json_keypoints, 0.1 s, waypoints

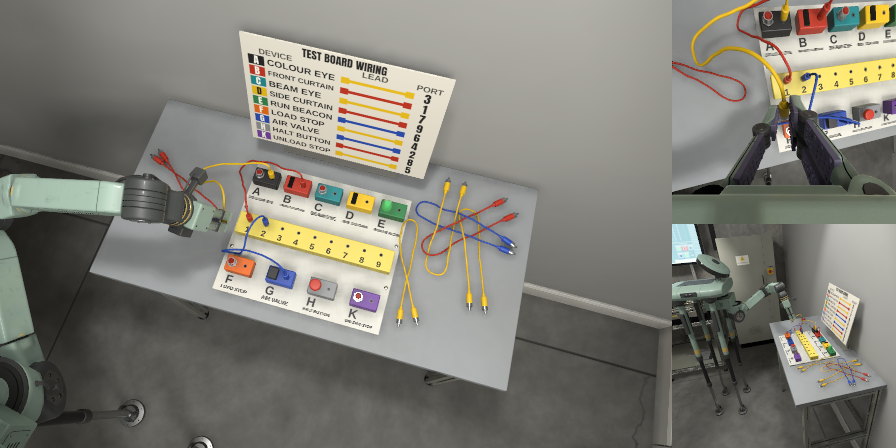R 695 -152 1018, 31 -16 -94, 0 -99 16, 13. Base. Camera 466 -543 2020, 31 15 -94, 43 -90 -1
{"arm": {"points": [657.2, -133.1, 1130.6, 694.8, -135.6, 1015.5, 694.8, -167.9, 1020.9]}, "base": [0.0, 0.0, 0.000]}

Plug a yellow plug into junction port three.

{"arm": {"points": [655.1, -220.4, 1099.8, 736.2, -210.3, 1010.9, 736.5, -238.2, 1012.3]}, "base": [0.2, 0.0, 0.000]}
